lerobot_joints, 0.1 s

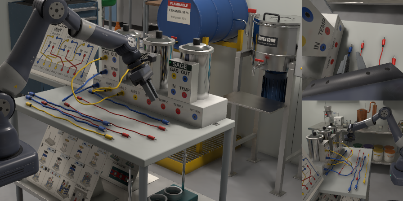R joints 11 40 72 -32 52 69, 613 -205 113, 23 -46 -86, -90 -44 0, 23. Torso joints 489. Base. Camera -716 -1407 703, 70 64 -32, 68 -73 2
{"j1.pos": 11.5, "j2.pos": 40.3, "j3.pos": 72.3, "j4.pos": -31.5, "j5.pos": 51.6, "j6.pos": 69.2, "grip.pos": 21, "t1.pos": 489.2, "forward.pos": 0.0, "left.pos": 0.0, "turn_left.pos": 0.0}

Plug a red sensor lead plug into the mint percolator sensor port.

{"j1.pos": 12.8, "j2.pos": 43.8, "j3.pos": 70.3, "j4.pos": -34.4, "j5.pos": 54.3, "j6.pos": 78.0, "grip.pos": 21, "t1.pos": 489.2, "forward.pos": 0.0, "left.pos": 0.0, "turn_left.pos": 0.0}
